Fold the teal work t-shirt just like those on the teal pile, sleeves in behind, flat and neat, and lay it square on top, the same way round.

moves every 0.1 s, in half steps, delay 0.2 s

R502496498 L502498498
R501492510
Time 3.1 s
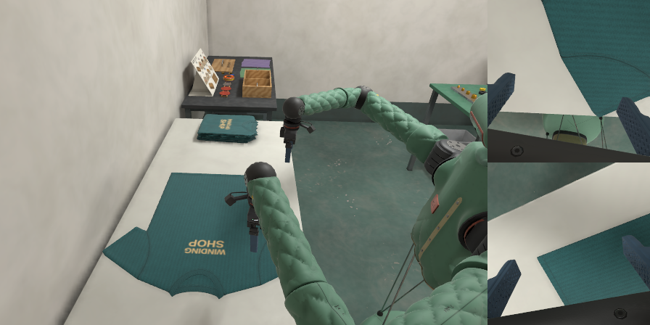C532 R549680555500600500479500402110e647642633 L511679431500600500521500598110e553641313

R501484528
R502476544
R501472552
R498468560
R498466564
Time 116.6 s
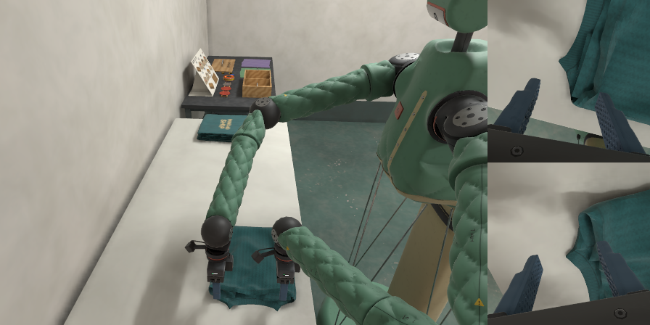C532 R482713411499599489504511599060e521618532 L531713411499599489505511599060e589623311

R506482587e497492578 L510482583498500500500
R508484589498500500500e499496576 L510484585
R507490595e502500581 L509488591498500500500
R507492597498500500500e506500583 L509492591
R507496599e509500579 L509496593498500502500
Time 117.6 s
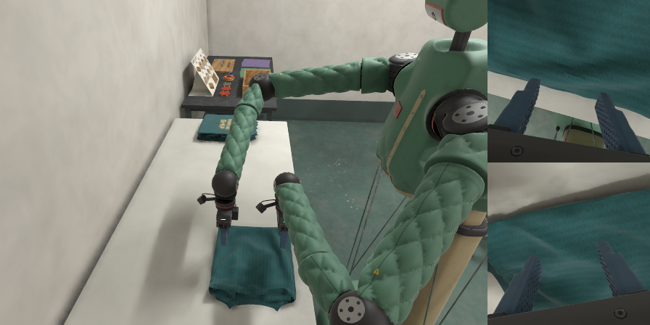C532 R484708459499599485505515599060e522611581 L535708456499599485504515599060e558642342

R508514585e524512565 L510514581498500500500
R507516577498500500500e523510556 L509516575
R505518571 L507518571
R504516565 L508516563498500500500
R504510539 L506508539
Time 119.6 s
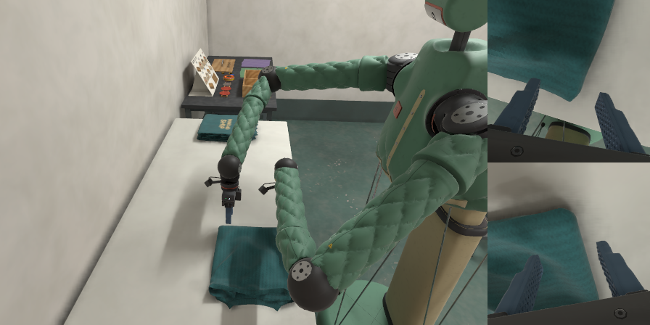C532 R486715491499598479505521598048e532612609 L538715487499598480504520598055e543655372

R499506506476500502500 L503506510476500502500e446454563
R502508502476500502500 L502508504476498500500e450452564
R502512498476500502500 L502512500474500500500e456458564
R500512496474500502500 L502514496474500502500e458458564
R503514494476500502500 L502516496476500502500e462458563
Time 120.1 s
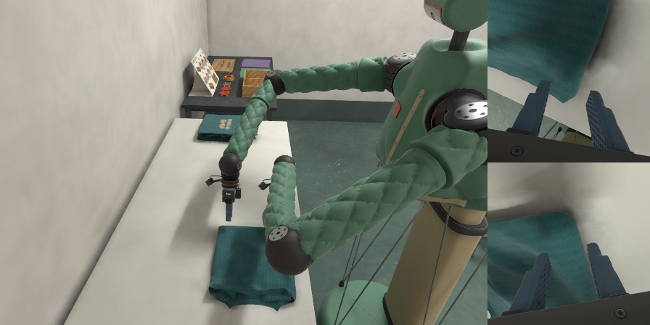C532 R486717492499592462504538592040e539619618 L538717489498592462504539592040e531645387

R503516492478502502500 L501516494480500500500e467458557
R501520488 L501518488488500501500e474458538
R502524482496500500500 L502524482e480460522
R502524474 L500524478e485464511
R502522478 L500522478e494482501
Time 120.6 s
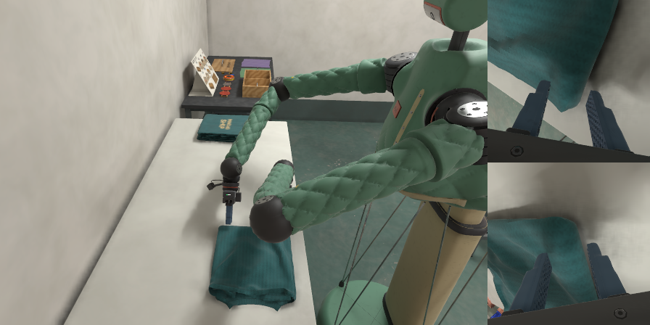C532 R486722491497583445504556583040e545629623 L538722488497583444504556583040e521634402

R503512486 L503514486
R503502494 L503504494
hold
hold
R502500496500500500497 L502498498500500500497
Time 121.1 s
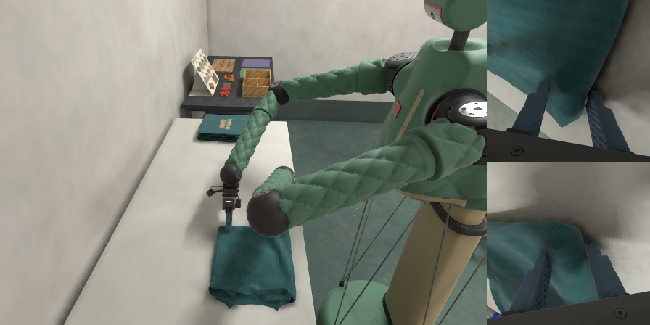C532 R485727487497583444504556583040e544632619 L538727485497583444504556583040e519629403

R503500492 L502500496
R503502494 L502502496
R502502496500500500497 L502502500500500500497
R502502500 L502502500
R502502502500500500497 L502502502500500500497
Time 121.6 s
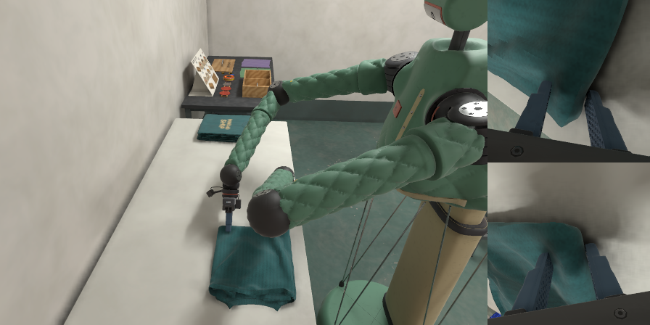C532 R486728487498583444504556583034e544632619 L538728484497583444504556583034e520629403

R502504502 L502504502
R502504502500500500497 L502504502500500500497
hold
R502502500500500500497 L502502500502500500497
hold
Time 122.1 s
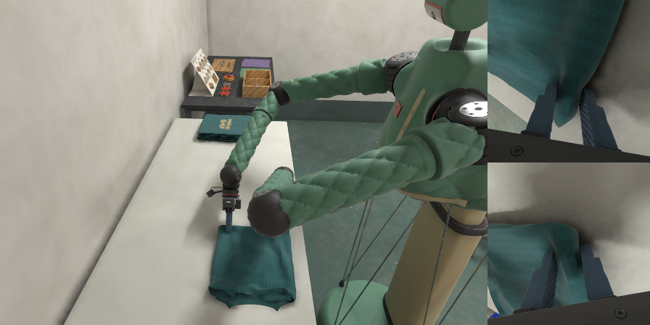C532 R486728487498583444504556583026e544633619 L538728485497583444504556583025e520630404

R502500498500500500497 L502498498500500500497
hold
R502498498500500502497 L502498500500500500497
hold
R502496496502500500497 L502498498502500500497
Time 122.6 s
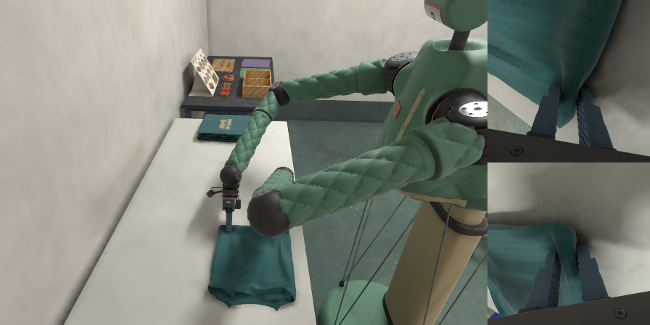C532 R486729488498583444504556583017e545633619 L538729485497583444504556583017e520630404

hold
R502496498500500500497 L502498498500500500497
R502498500 L502498498
R502498498500500500497 L502498498500500500497
hold
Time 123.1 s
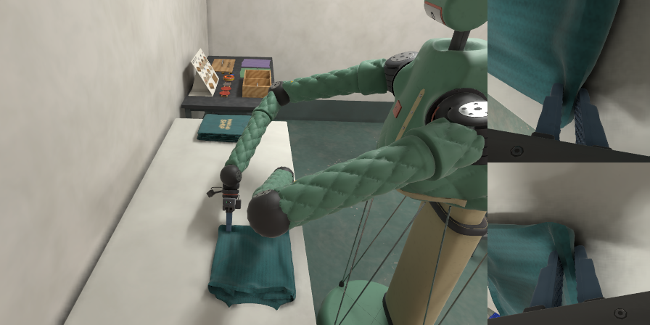C532 R486728487497583444504556583014e545633619 L538729485497583444504556583014e520630404

hold
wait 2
R502480498502500500494 L502480496502500500494
R502462496504500500494 L503460494504500500494
R501450494e486476495 L501450490504500500495
R503448490504500500500e485472493 L501448488504500500500e494468479
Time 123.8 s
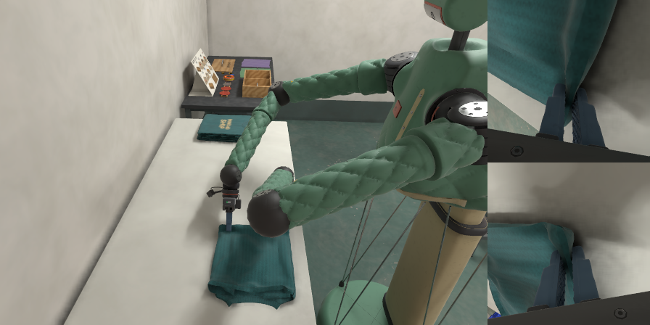C532 R486727487498583444504556583009e544632620 L538727485497583444504556583009e520630403

R501444490506500501500e483470492 L503442490504500500500e494460479
R503442490506500499500e483472488 L501440490506498501500e487442485
R501440490510500499500e479468484 L501440488508498499500e488426481
R501440488512500499500e476464480 L501440486512500499500e497438468
R501436484514500499500e472458473 L501436484514500499500e504452452
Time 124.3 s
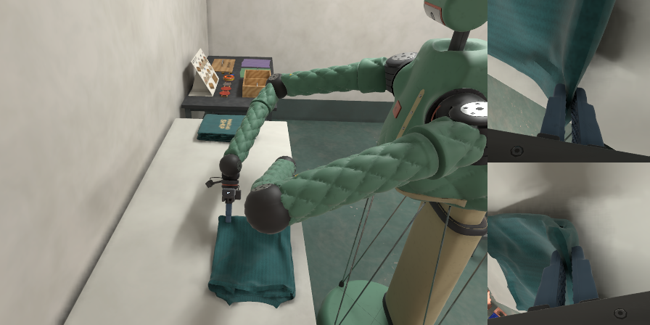C532 R485714486498585448504552585009e541623620 L538713483497585448504552585008e518619397

R502436482514500499500e473458471 L502436480514500499500
R502434478516500500500 L502434480514500499500
R502434478516500500500 L502434480514500499500
R502432478516500500500 L502434480514500499500
R502430480516500500500 L502432480516500500500
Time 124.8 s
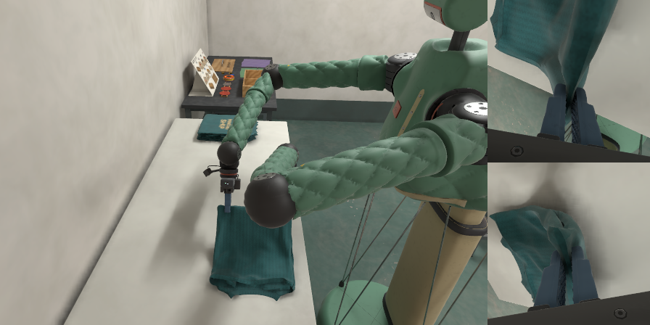C532 R485698482498591459505541591009e535610615 L537697479498591459504541591008e519605385

R502430478514500499500e472450455 L502430480516500500500
R502432480514500499500 L502434478514500499500
R502430478514500499500 L502432478512500499500e526462442
R500430476514500499500 L502432478512500499500
R500432474514500499500e479458450 L502432476514500499500
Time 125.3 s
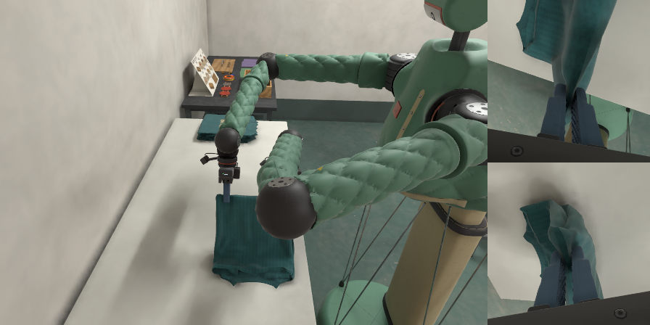C532 R485680476499596471505529596009e529596607 L537680473498596472505528596008e525596369

R500430476514500499500e480452452 L500432476514500499500e521478466
R502432478512500499500e484458456 L502432480512500499500e535478445
R500436484512498499500e486468456 L500436482512500497500e537482445
R497428486512500501500e488456459 L497430486512500499500e537472451
R503436488512500501500e491464463 L503438488510500499500e530478459
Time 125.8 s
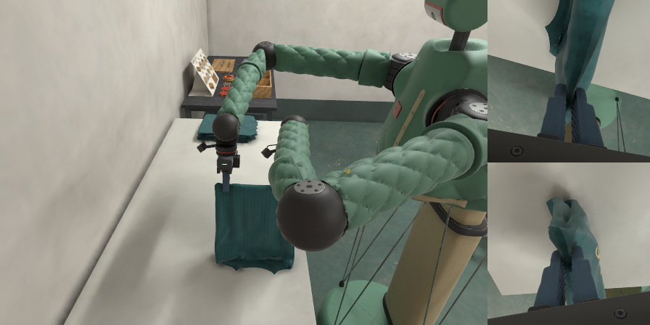C532 R485665470499598483505517598009e524583597 L538664468498598482505518598008e533587353

R503432490508500501500e493466467 L503434492510500499500e527474466
R503436492508500499500e495470471 L503436492508500499500
R501438492508500499500e495472469 L503438492506500501500
R501440492506500501500e495476469 L503440492506500501500
R503440494506500501500e496474474 L502442496506500499500
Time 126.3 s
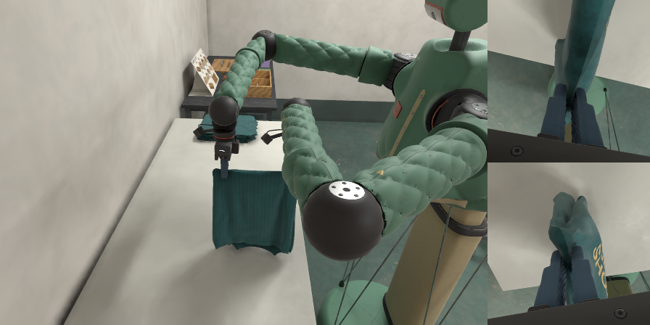C532 R485646466500600493505507600008e523570589 L537645463500600493505507600008e541579343

R502446496506500499500e498476478 L502444496506498499500
R502446498506500501500 L502446498506498501500
R502452498506500501500 L502454500506500501500
R502468500 L502470502
L502488502
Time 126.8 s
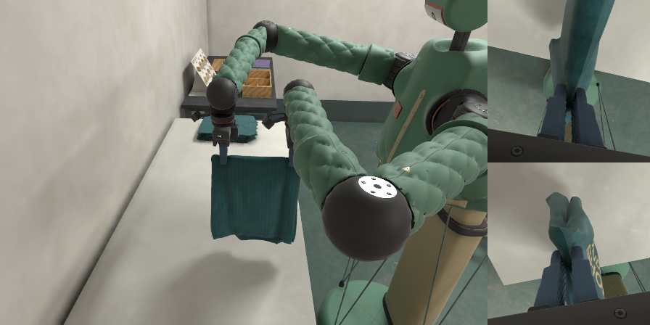C532 R484633464500600498505502600008e523561585 L537632461500600498504502600008e547572337

hold
hold
R504496502
hold
R506494503 L506496503
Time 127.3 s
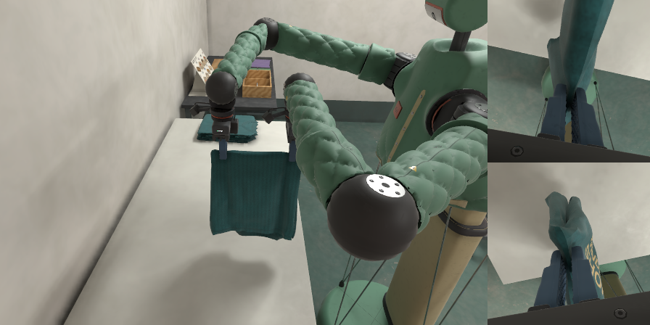C532 R484628464500600500505500600008e523559584 L536627461500600500505500600008e548571336

L506496505
R504496504
hold
hold
hold
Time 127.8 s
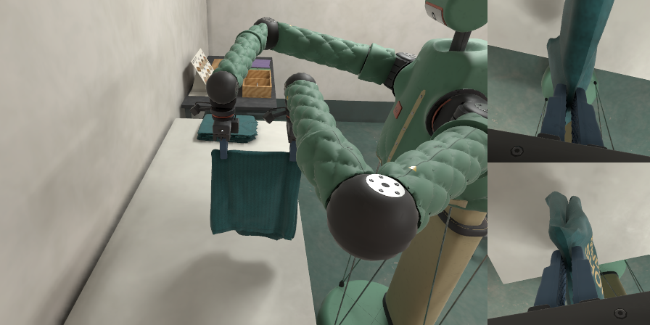C532 R485627464500600500505500600008e523559584 L537627461500600500505500600008e547571337

hold
hold
hold
hold
hold
hold
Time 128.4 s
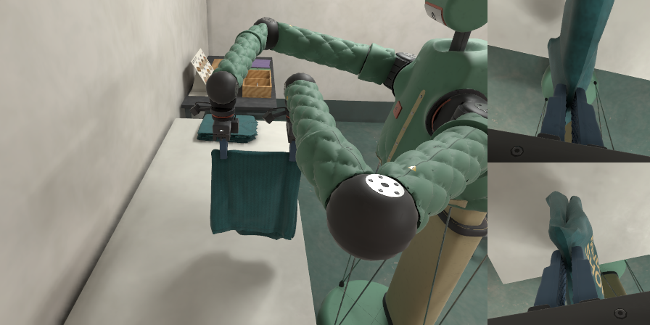C532 R485628464500600500505500600008e523559584 L537627461500600500505500600008e547571337

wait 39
R505496513500506500500 L506496503500506500500
R508496523500514500500 L506496501500514500500
R509496531500518500500 L506496501500518500500
R511496533500518500500 L506496501500520500500
R513496537500520500500e508500525 L506498499500520500500
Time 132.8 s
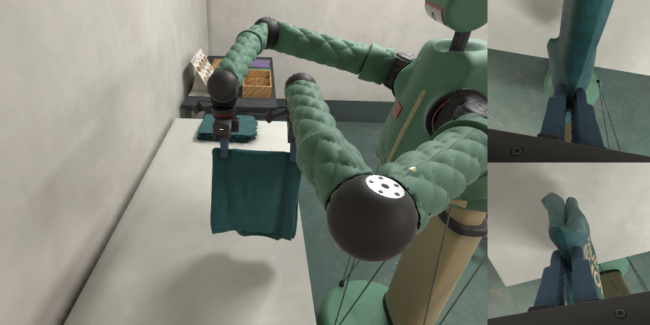C532 R485628466500600500510500600008e524559586 L537627461500600500510500600008e548571337

R512498539500524500500e510496527 L504498498500522500500
R514496542500526500500 L504496498500526500500
R516496542500526500500 L504496498500526500500
R518496546500528500500 L502498498500528500500
R522496548500528500500 L500498500500530500500
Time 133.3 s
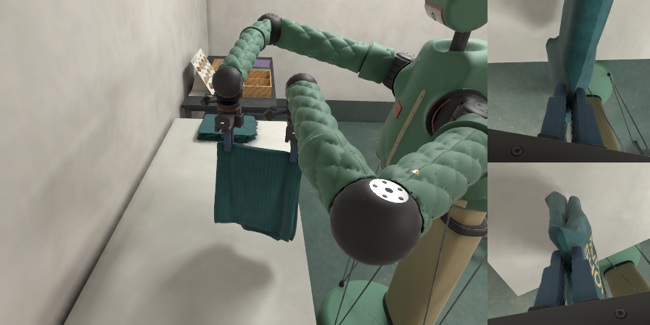C532 R488627476500600500532500595008e527557595 L538627460500600500532500595008e549572335

R524496548500530500500 L498496500500530500500e500506502
R524498546500530500500 L498496502500530500500
R526498549500530500500 L496496502500532502500
R530498549500532500500e521496538 L496498502500534502500
R530496547500534500500 L494496501498534500500
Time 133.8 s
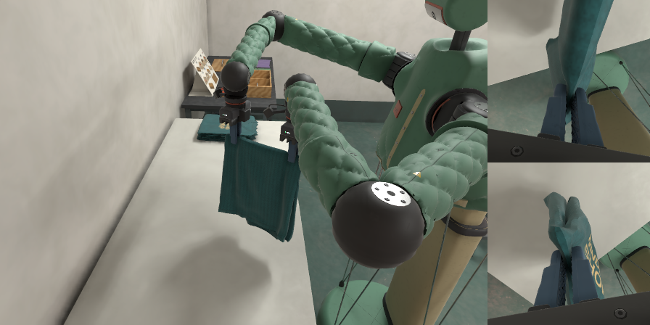C532 R493628488500600500556500583008e532556607 L537627459500600501556499583008e549573334

R532494547500534500500 L492496503498534500500
R534496545500532500500 L489496507500532500500e493500505
R534498543500532500500 L489498507500532500500e493502505
R534496543500532498500 L489496507500534500500
R536496542500532498500 L487496509500532500500
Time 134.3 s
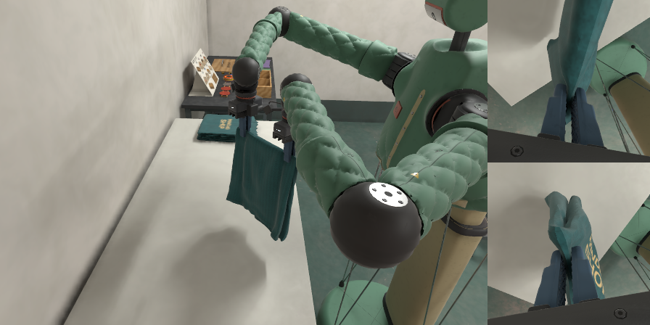C532 R501628500500600500578500562008e539554618 L534627460500600500578500562008e549574335

R536498540500532500500 L485498511500532500500
R537498536500532500500 L487498513500532502500
R535496533500530500500e520496524 L487496513500530502500
R535496533502530500500 L487496515500530500500
R535496529500528500500 L487496515500528500500
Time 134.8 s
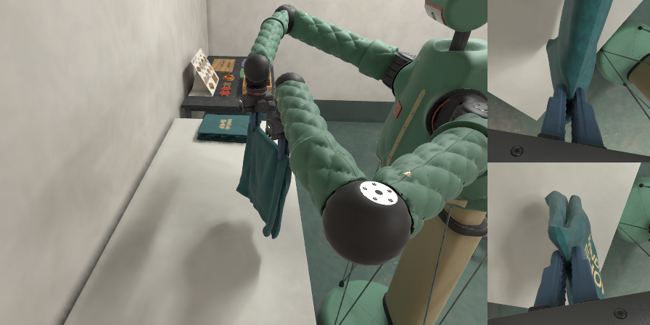C532 R510628510500600500593500537008e546553629 L530627462500600500593500537008e546575337

R536498527500528498500 L487498515500528500500
R532498525500526498500 L487498515500526502500
R530498521500524500500 L487496515500524502500
R526496519500522500500 L489496515500522500500e484500521
R527496515500520500500 L491498515500522500500
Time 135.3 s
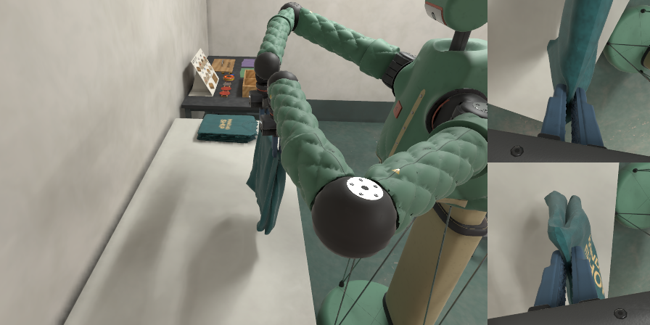C532 R519628517500600500599500512008e553551636 L525627465500600500599500512008e543576341

R525496514500518500500 L491498513500518500500
R521496512500516500500e507498507 L493496509500514500500
R514496505 L497496506500510500500
hold
hold
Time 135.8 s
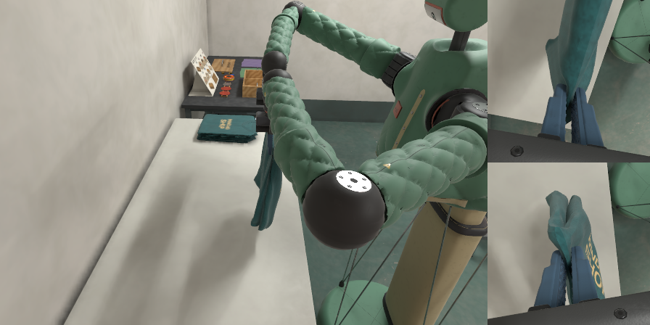C532 R524627521500600500600500496008e557550641 L522627469500600500600500497008e540576344

hold
R502498500
hold
R500500500
hold
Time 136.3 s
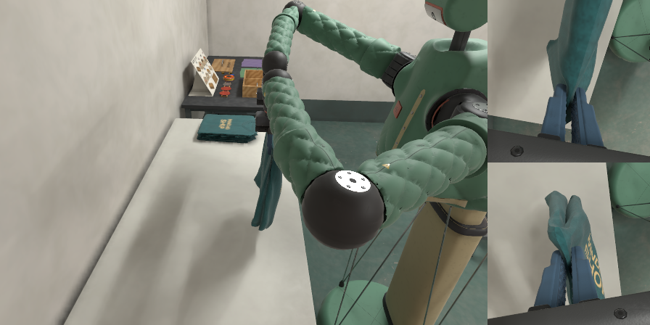C532 R524627521500600500600500495008e557550641 L522627469500600500600500495008e540576344

L502496498
hold
hold
hold
hold
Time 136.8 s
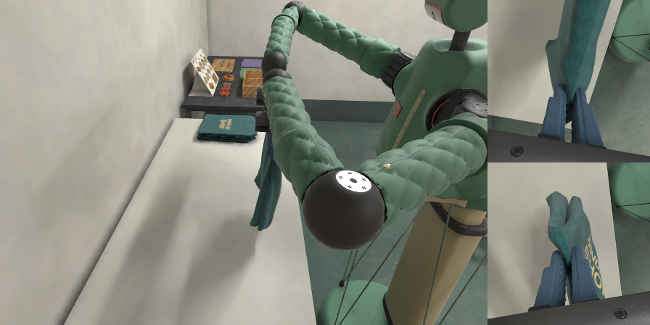C532 R524628521500600500600500495008e557550640 L522627469500600500600500495008e540576344

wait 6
B500497500
B500493500
B501489500
B501485500
B501481500
B501477500
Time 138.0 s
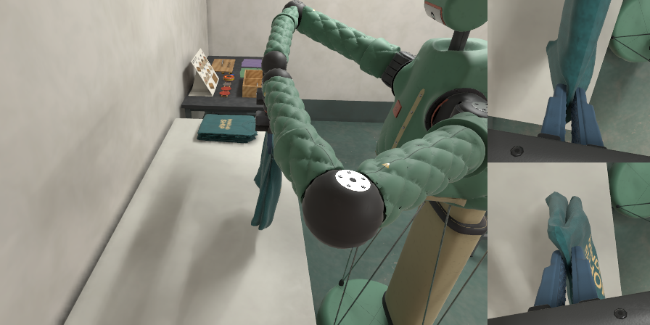C532 R524628523500600500600500495008e557550643 L522627470500600501600500495008e540576347

B501473500
B501469501
B501465501
B501462500
B502458500
